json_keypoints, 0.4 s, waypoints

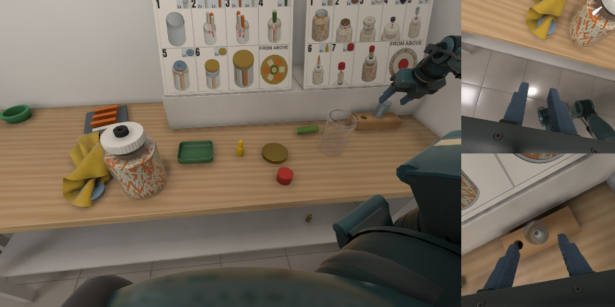R 344 -805 122, 37 -30 -88, -64 -77 -1, 55. L 368 205 224, 40 -16 -90, -40 -92 -1, 28. Camera 99 -42 474, 61 -36 -71, -51 -86 0
{"right": {"points": [300.3, -769.1, 227.7, 368.4, -776.7, 122.4, 320.4, -834.0, 122.0]}, "left": {"points": [320.0, 224.3, 332.8, 358.4, 182.8, 224.3, 377.4, 226.8, 224.7]}}

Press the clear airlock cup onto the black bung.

{"right": {"points": [304.1, -771.0, 219.8, 372.1, -778.9, 114.5, 323.9, -836.0, 114.1]}}
